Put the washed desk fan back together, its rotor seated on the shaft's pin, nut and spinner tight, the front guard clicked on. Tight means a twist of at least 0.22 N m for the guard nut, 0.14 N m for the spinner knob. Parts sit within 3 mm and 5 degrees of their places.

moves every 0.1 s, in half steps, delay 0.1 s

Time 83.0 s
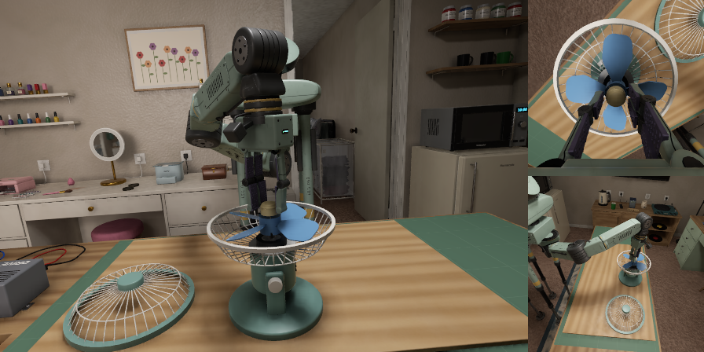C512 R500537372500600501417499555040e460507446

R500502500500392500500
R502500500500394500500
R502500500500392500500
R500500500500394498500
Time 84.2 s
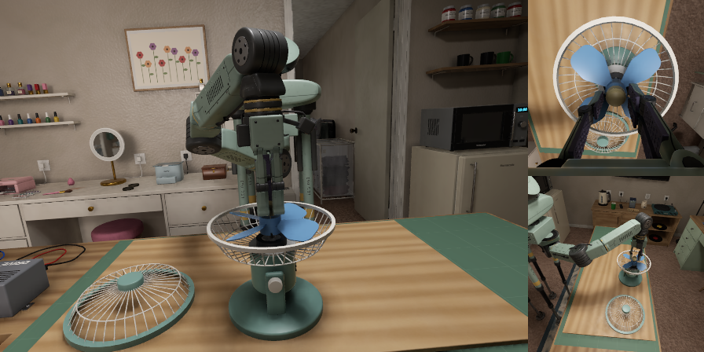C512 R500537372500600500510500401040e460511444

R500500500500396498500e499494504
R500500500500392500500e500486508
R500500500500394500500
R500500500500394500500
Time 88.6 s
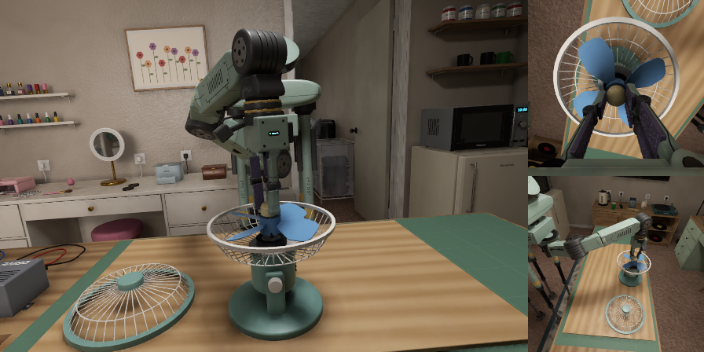C512 R500538372501600500475500597030e461500450

R498500500502606500500
R498500500502606500500
R498500500502598502500
R498500502502562500500
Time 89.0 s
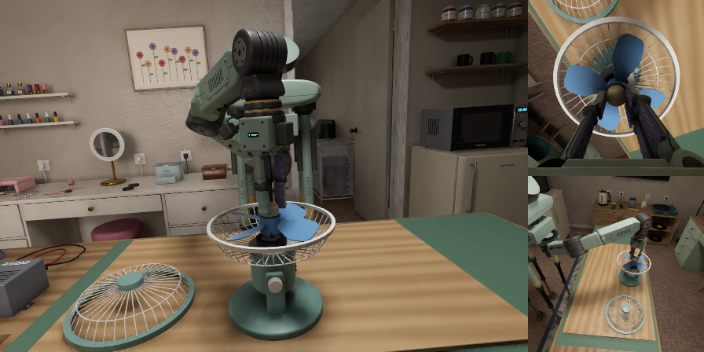C512 R500538372500600500550500586030e462498450

hold
R500500502502504500500
hold
R500500500502500500510
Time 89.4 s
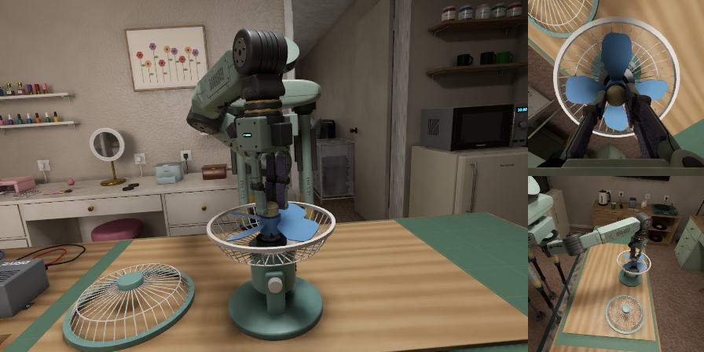C512 R500538372500600500566500576030e462497451

R500500502500496500500
R500500502500490500500
R500500500500474500500
R500500498502456500500
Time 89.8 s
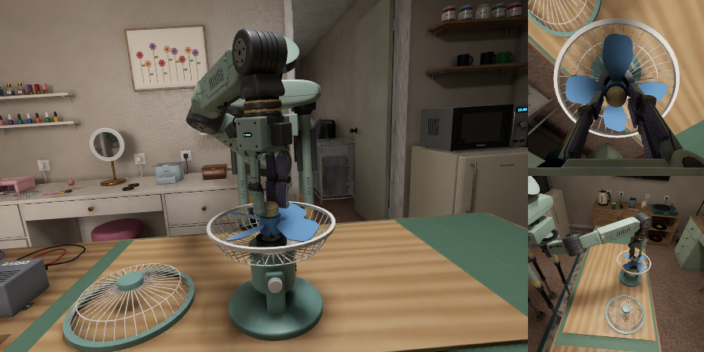C512 R500538372500600500561500579040e462497451

R500500500502428500500
R500500500500406498500
R500500500500396498500
R500500500500394500500
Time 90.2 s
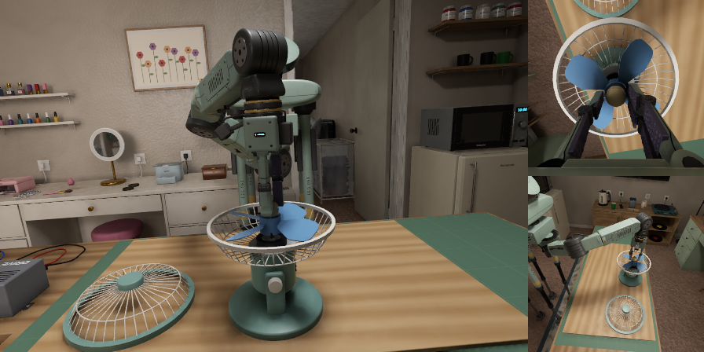C512 R500538372500600501509499600040e462500450

R502500500500392500500
R500500500500396500500
R500500500500394498500
R500500500500396498500
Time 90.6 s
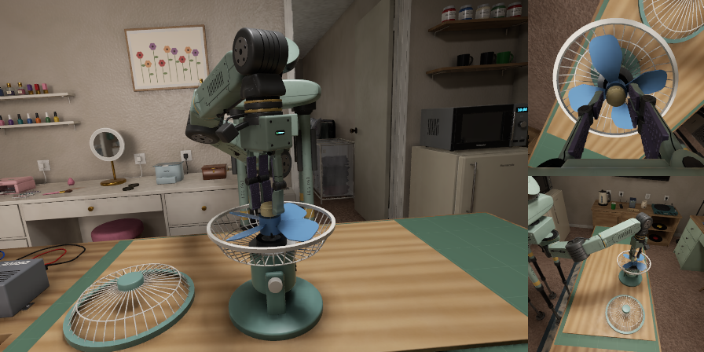C512 R500538372500600501436499577040e461503448

R500500500498396500500
R500502500500394500500
R500500500500396500500
R500500500500394498500
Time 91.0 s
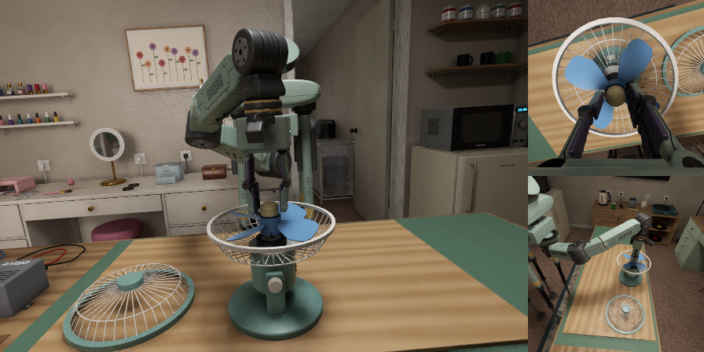C512 R500538372500600501400500510040e460507446

R500500500500394498500
R500500500500396500500
R500500500500394500500
R502500500500394500500
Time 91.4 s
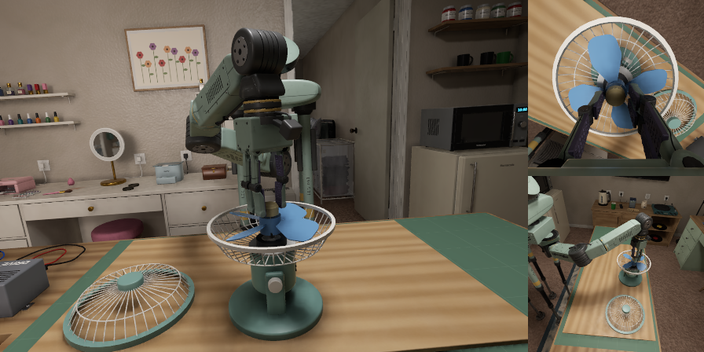C512 R500538372500600501422500437040e460510445

R500500500500394500500e500500500
R500500500500394500500
R498500500500394498500
R500500500500394498500
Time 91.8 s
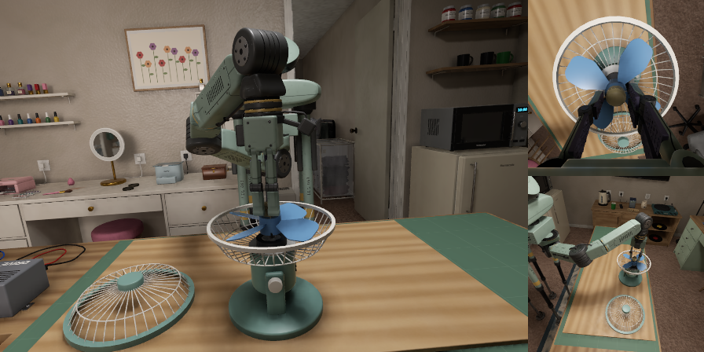C512 R500538372500600501489501401040e460511444

R500502500500394500500e501492504
R500500500500396500500
R500498500500394500500
R500500500500394498500
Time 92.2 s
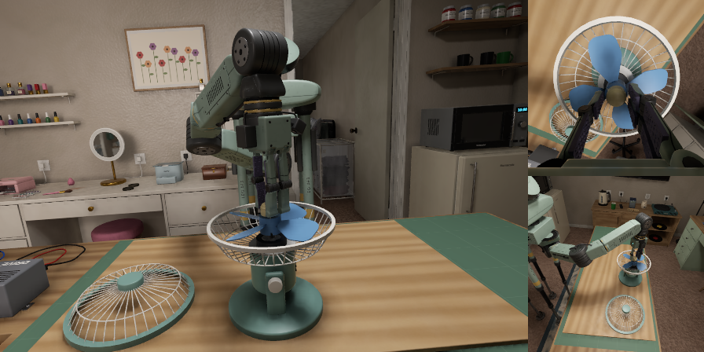C512 R500538372500600501563501422040e460511444

R500502500500394498500e497494504
R500500500500394500500e499486508
R500498500498394500500
R500500500500400500500
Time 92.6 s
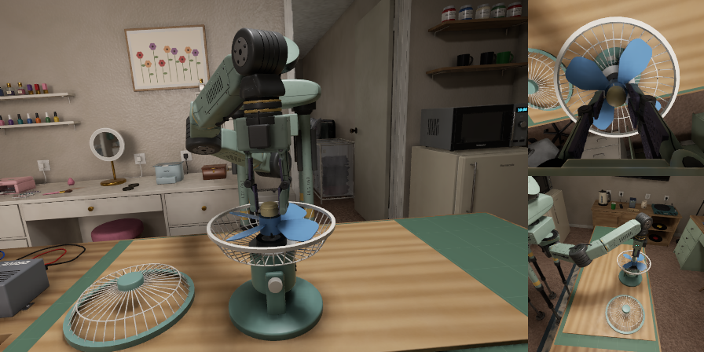C512 R500538372500600501599500489040e460511444

R500500500500436500500
hold
R500500500
hold
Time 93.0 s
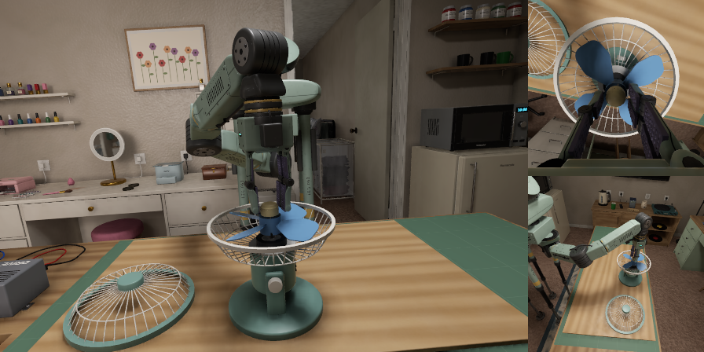C512 R500538372500600500596500527040e459512444

R500500500500500500484
R500500500500502500500
R500500500500508500500
R500500500500526500500
R500500500500546500500
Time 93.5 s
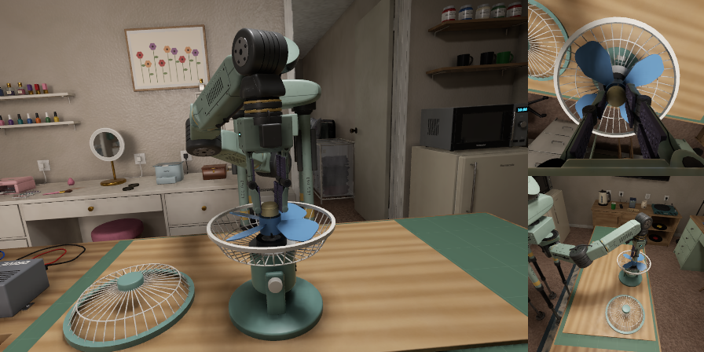C512 R500538372500600500598500522031e459512444

R500500500500572500500
R500500500500594500493
R500500498500602500504
R500500498500604500500
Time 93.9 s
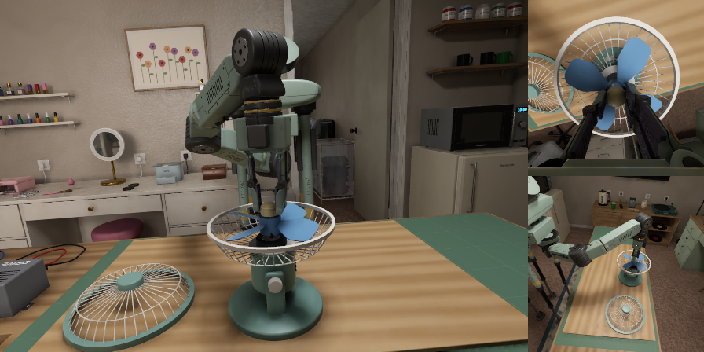C512 R500538372500600500594500466030e459510445

R500500498500608500500
R500500498500606502500
R500500498500606502500
R500500498500608500500
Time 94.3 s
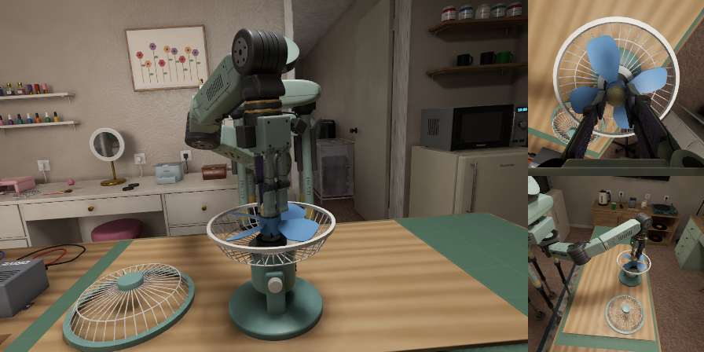C512 R500538372500600500543500410030e460507446

R498500498500608500500
R498500500500606502500e506476511
R498500500500606502500
R498500500502606500500
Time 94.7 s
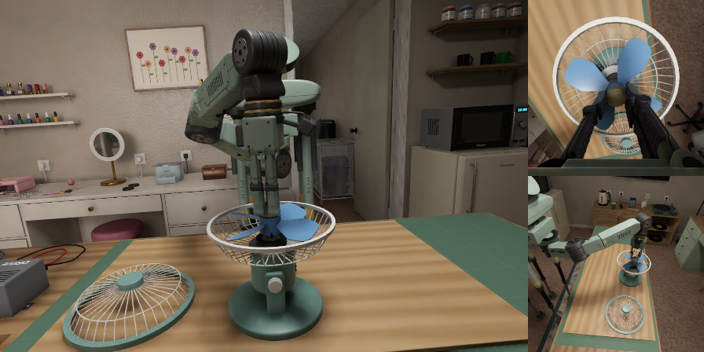C512 R500538372500600500466500406030e460504448

R498500500500606500500
R498500500500606502500e500498500
R498500500502606502500
R498500500502608502500e503502496
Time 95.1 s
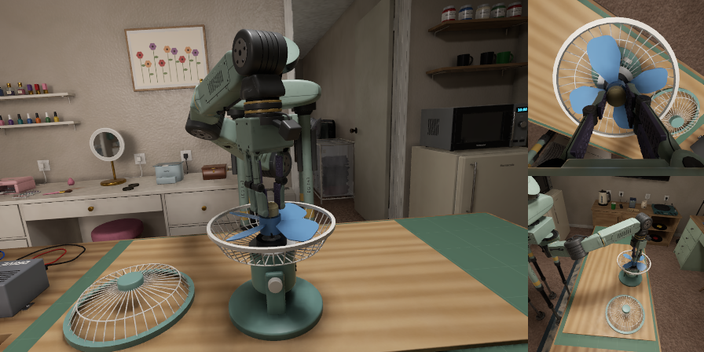C512 R500538372500600500410501457030e461501449

R498500500500606502500e500502498
R498500500500604502500
R498500500500608502500e500502498
R498500500500606502500
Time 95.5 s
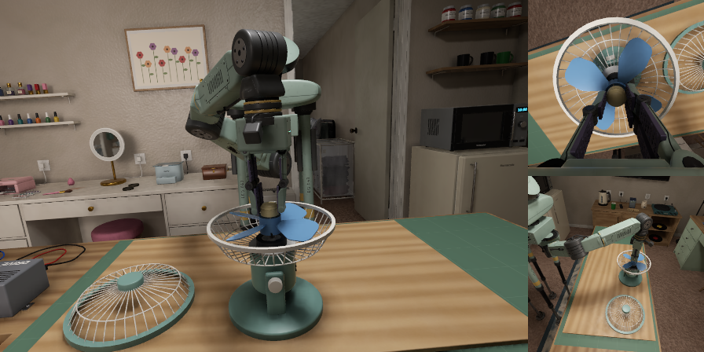C512 R500538372501600501403501524030e461501449

R500500500502606502500
R500500500502608502500e502500498
R500500500502606502500
R500500500502606502500e504498499
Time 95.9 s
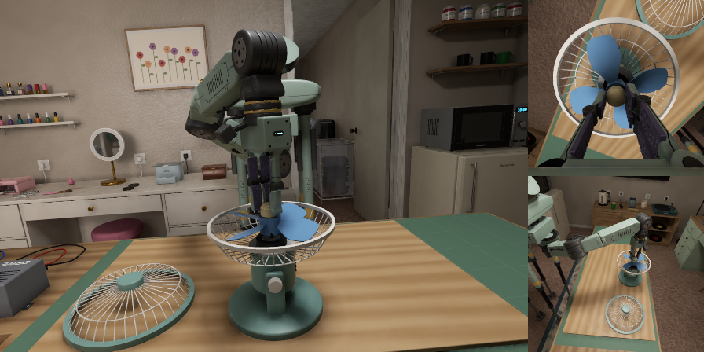C512 R500538372501600500457500590030e461501450

R500500500502604500500e501506496
R500500500502604500500
R500500500502604500500
R500500500502600500500
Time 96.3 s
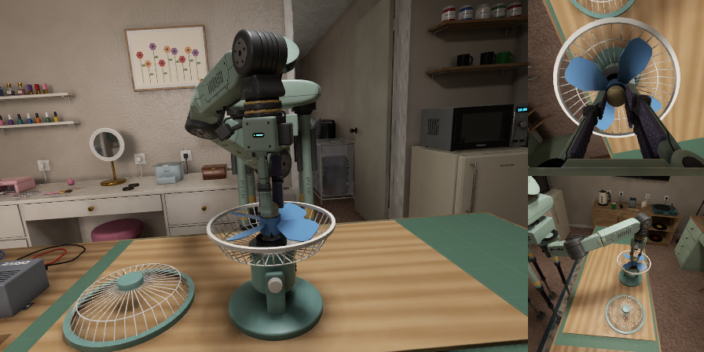C512 R500538372500600500532500595030e461500450

R500500500502564500500
hold
hold
hold
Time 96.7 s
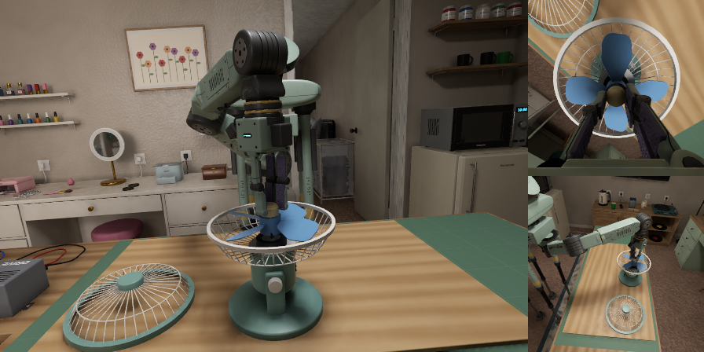C512 R500538372500600500565500576030e462497451

R500500500500498500510
R500500500500492500500
R500500500500474500500
R500500500500454498500
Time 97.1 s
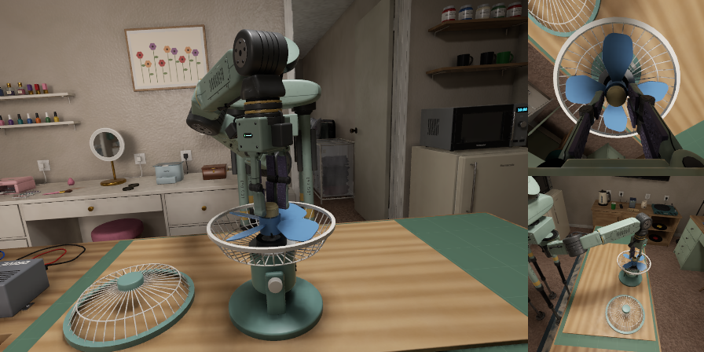C512 R500538372500600500561500579040e462498451

R500500500500428498500
R500500500500406500500e494524487
R500500500500396500500
R500500500500394500500
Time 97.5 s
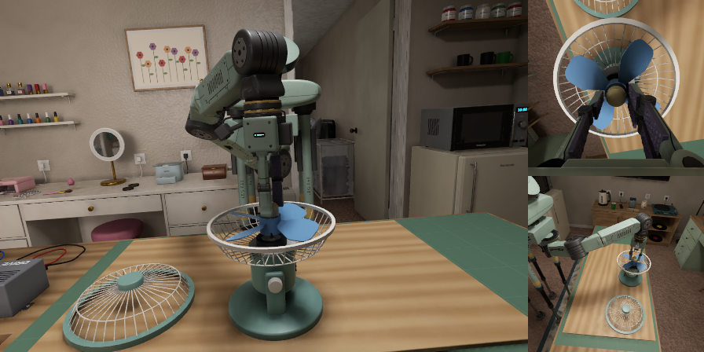C512 R500538372500600500519500598040e461501449

R500500500500396500500
R500502500500396500500
R500502500500394500500
R500500500500396500500
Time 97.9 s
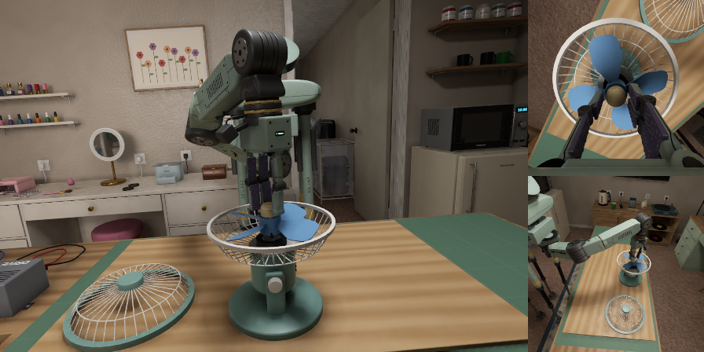C512 R500538372500600500436500577040e460505447

R500500500500394500500
R500500500500394500500
R500500500500394498500
R502500500500394498500
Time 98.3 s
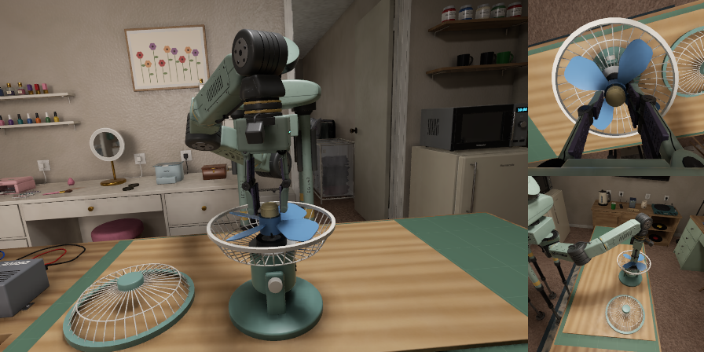C512 R500538372500600500400500509040e460508446

R500500500500396500500
R500500500500392500500
R500500500500392500500
R500500500500392500500e500496502
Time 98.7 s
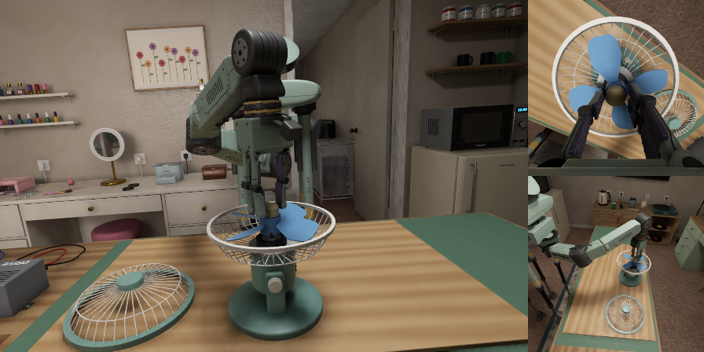C512 R500538372500600501423501436040e459511444

R500500500500396500500
R500500500500394500500
R500500500500394498500
R500500500500394498500e499492504
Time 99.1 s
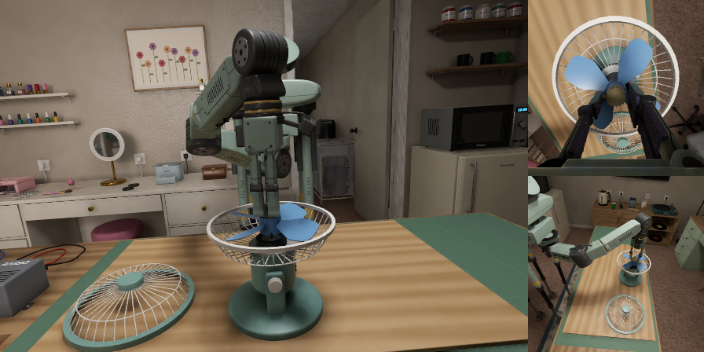C512 R500538372500600500480500402040e459511444

R500500500500394500500
R500500500500394500500
R500502500500392500500
R500500500500396500500e499496504
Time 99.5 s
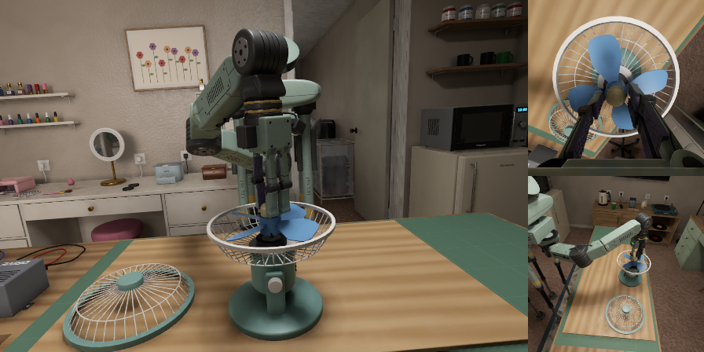C512 R500538372500600501563501423040e460512444

R500498500500396498500e501486506
R500498500500396498500
R500502500500394500500
R500502500500400500500
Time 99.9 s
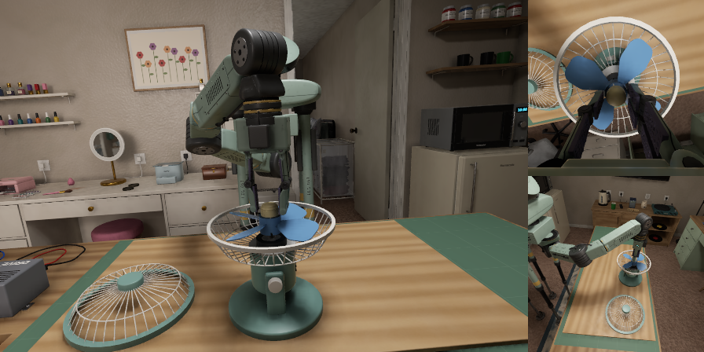C512 R500538372500600501599500489040e459511444

R500500500500436500500
hold
R500500500500496500500
hold
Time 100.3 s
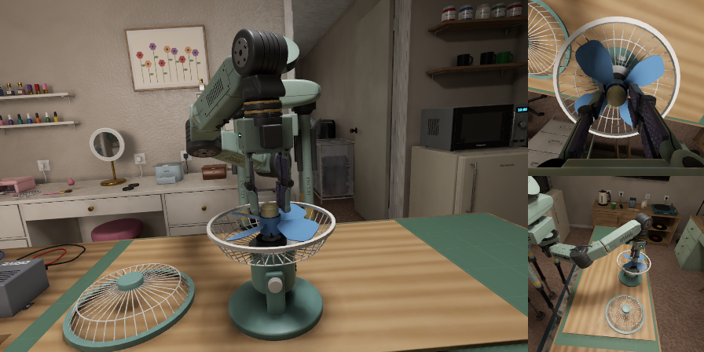C512 R500538372500600501596500527040e459512444

hold
R500500500500504500484
R500500500500510500500
R500500500500526500500
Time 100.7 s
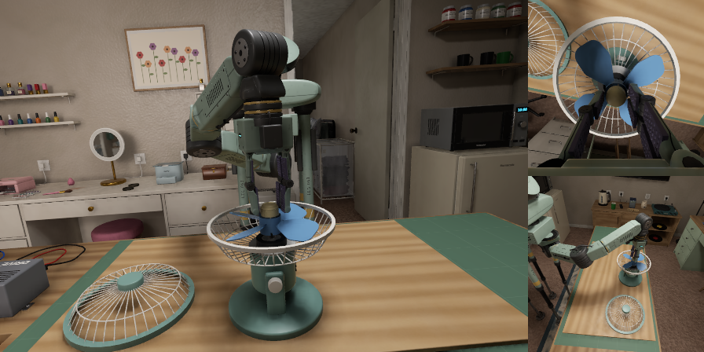C512 R500538372500600501596500526039e459513444

R500500500500548500500
R500500500500574500500
R500500500500596502500
R500500500500606502493
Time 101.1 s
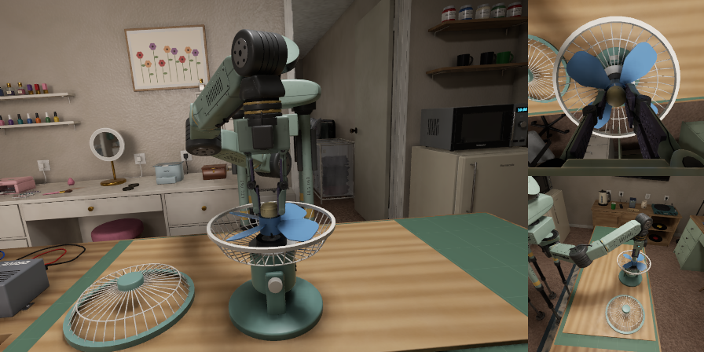C512 R500538372500600501599500483030e459512444

R500500500500608500504
R500500500500610500500
R500500500500608502500
R500500500500608502500
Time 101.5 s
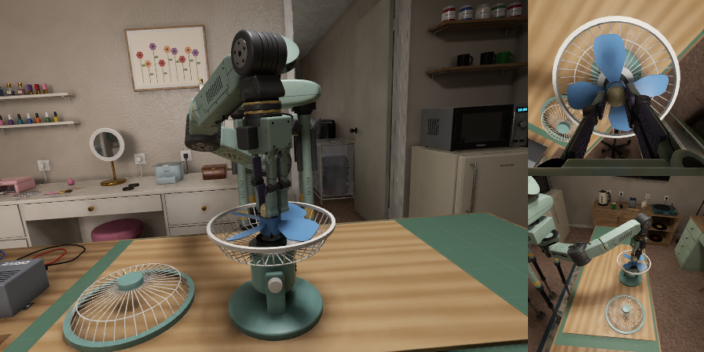C512 R500538372501600501556500417030e459509446

R500500500500608502500
R500500500502610502500
R500500500502610500500
R500500498500610500500
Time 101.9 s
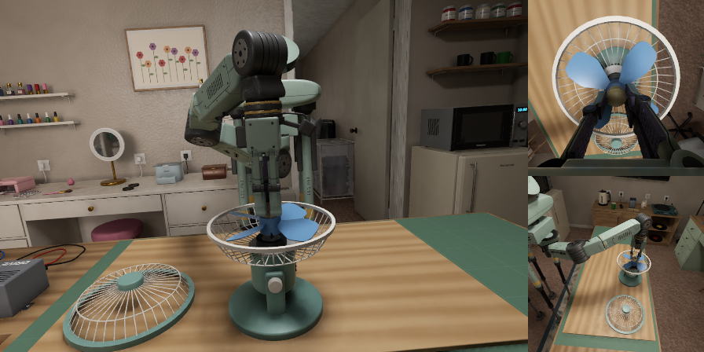C512 R500538372500600500480500402030e460505447

R500500500500608500500
R500500500502608500500
R500500500502610502500e506492501
R500500500500608502500
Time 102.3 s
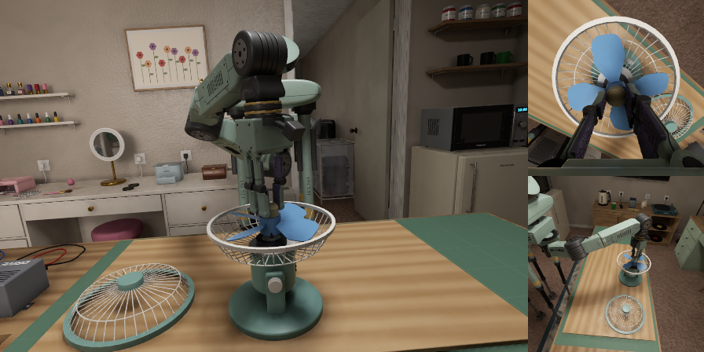C512 R500538372500600500421501439030e460502449

R498500500500610500500e501494504
R498500500500608500500e500504498
R498500500502608502500
R500500500502610502500e503502496
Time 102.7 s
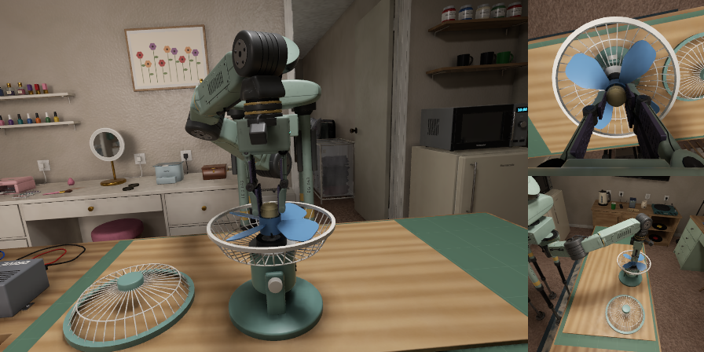C512 R500538372501600500403500523030e461501449

R500500500500610502500e498504498
R498500500500610502500
R498500500502610502500e502500498
R498500500502600502500
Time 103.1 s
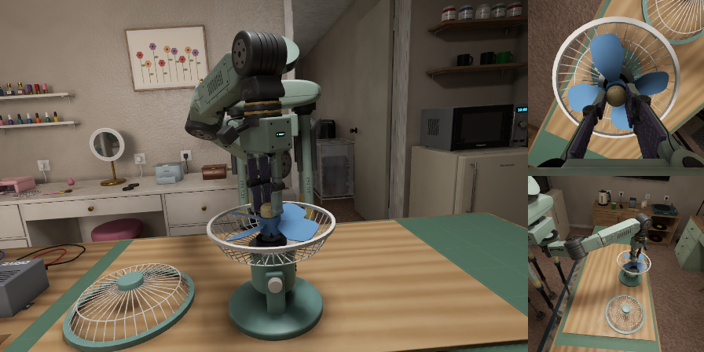C512 R500538372501600500450500586030e461501449

R500500500502588502500e504496501
R500498500502572502500
R500498500502558500500e502502498
R500498500500544500500e497512493
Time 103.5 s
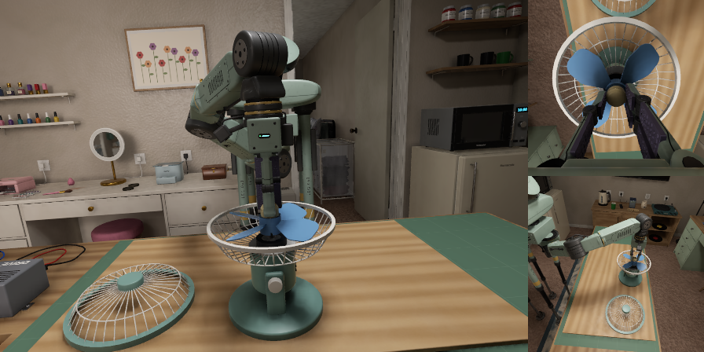C512 R500538372500600500502500600030e461500450

R500498500500534500500
R500498500502520500500
hold
R500498500500502500500
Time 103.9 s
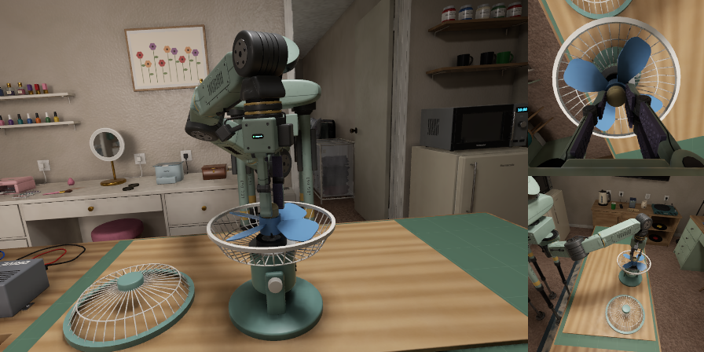C512 R500538372500600500526500596030e461502449

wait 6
R500496500
hold
hold
R500496500500520500500
R500496500500538500500
R500496500500542500500
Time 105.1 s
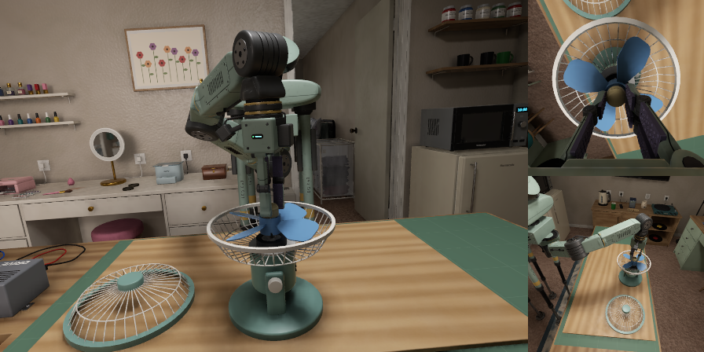C512 R500538372500600501531499595031e461501449

R500498500500534500500
R500498500500522500500
hold
hold
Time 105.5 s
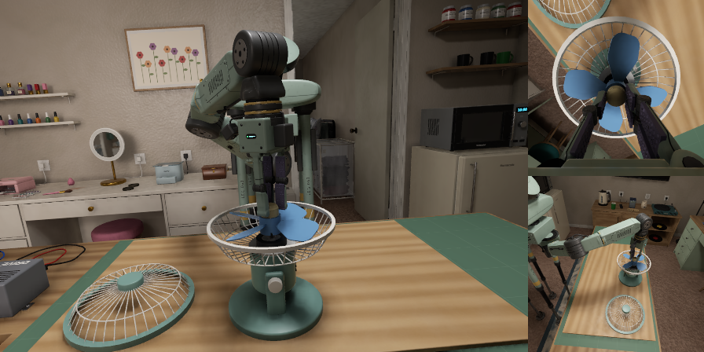C512 R500538372500600501551499586030e461500450

R500498500500502500515
hold
hold
hold
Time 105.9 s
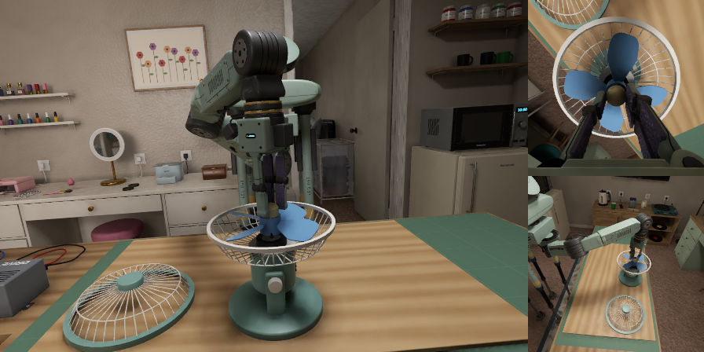C512 R500538372500600501553499585034e461500450

hold
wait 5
R500502502
hold
hold
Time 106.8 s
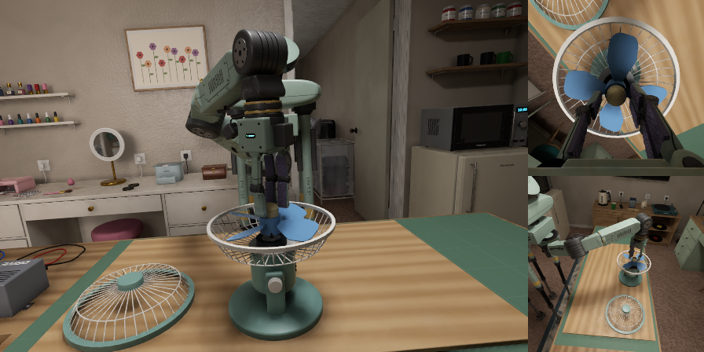C512 R500538372500600501553499585045e461500450

hold
R488478500494500501522
R473460501486498501500e481486525
R457458502475498503500e454498538
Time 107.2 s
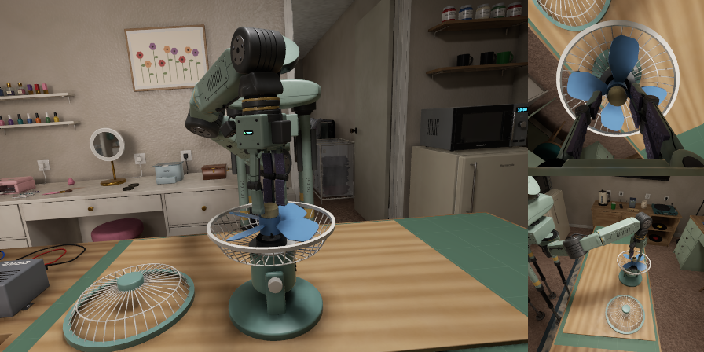C512 R498535372500600497553502585048e461499451

R447474502469500504500e435518545
R441484501466500506500e428528548
R441488501464500506500e430534548
R436492502466500510500e433536553
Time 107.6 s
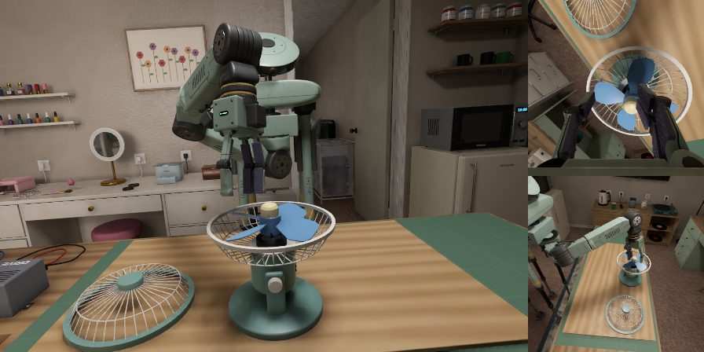C512 R487530372496597474552524582067e449501460

R428502505467500512500e438532558
R416516505477500512500
R403528508490500512500
R403536508498500510500
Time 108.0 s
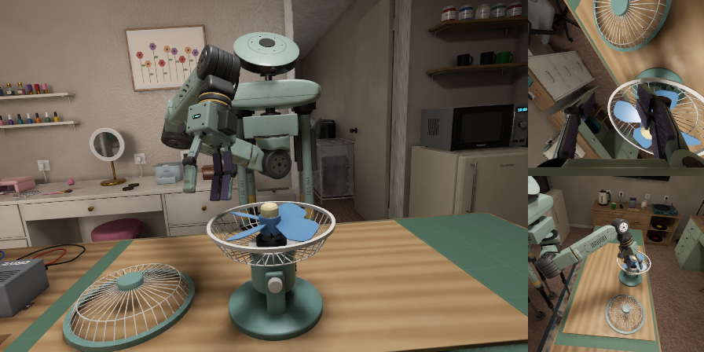C512 R473530373489589456550543575067e435508472

R405542509502500509500
R407548509507500507500
R407550509509502506500
R419546509518502499500
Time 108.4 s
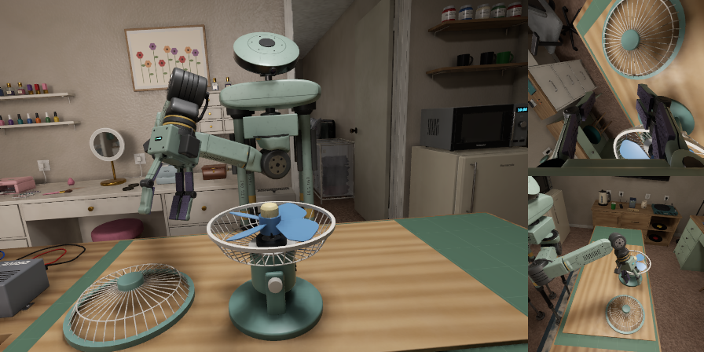C512 R450541375483589457547545576067e429514480

R431542509530500493500
R446540508535500488500
R454538506535500486500e520504457
R462540505531500487500e521506455
